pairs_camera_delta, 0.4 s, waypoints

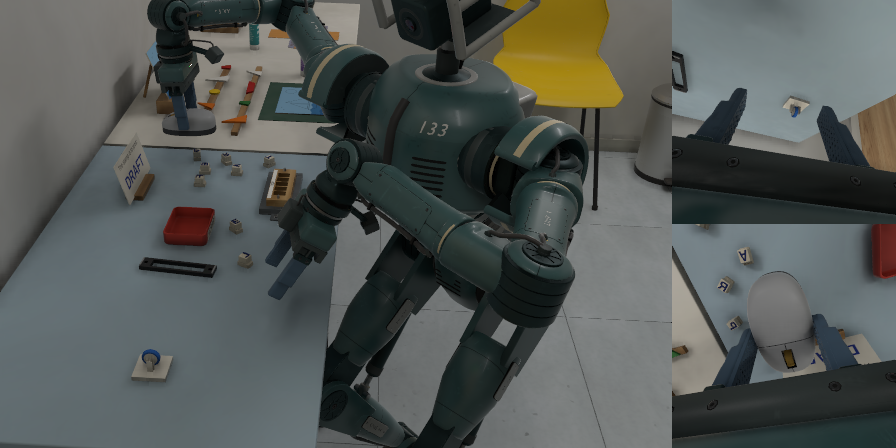R -296 -214 1614, 8 86 51, -11 52 -85, 57. L -88 73 1189, -54 75 38, 12 51 -85, 74. Base. Camera 1585, 3 -86 -52

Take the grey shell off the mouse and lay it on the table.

R: position x=+48 y=+87 z=-110 rotation rx=-1.2 ry=+6.2 rz=-1.6 grip=-10 | L: position x=+6 y=+6 z=+8 rotation rx=+0.7 ry=+6.7 rz=+24.2 | base forward=+0 left=+0 turn_left=+0.0
